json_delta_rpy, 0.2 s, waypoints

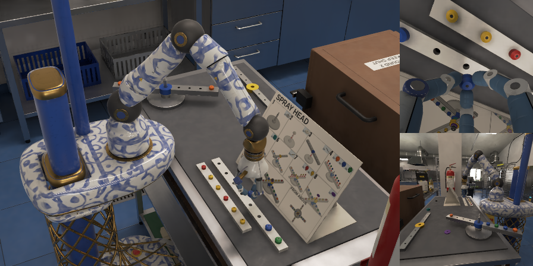R 343 -345 79, 0 -1 -100, 1 100 -1, 17, tips 0 -15 147, 15 9 147, -14 9 147. Base. Camera -294 -1322 1206, 34 72 -61, 90 -43 0

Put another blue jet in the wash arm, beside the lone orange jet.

{"arm": {"position": {"x": -0.5, "y": 0.5, "z": 3.9}, "rotation": {"roll": 0.2, "pitch": 0.2, "yaw": 0.0}, "grip": 0.01, "thumb": {"thumb_x": 0.0, "thumb_y": 5.3, "thumb_z": -2.2}, "index": {"index_x": -5.2, "index_y": -2.9, "index_z": -2.4}, "middle": {"middle_x": 6.4, "middle_y": -3.8, "middle_z": -3.1}}, "base": {"forward": 0.0, "left": 0.1, "turn_left": 0.0}}
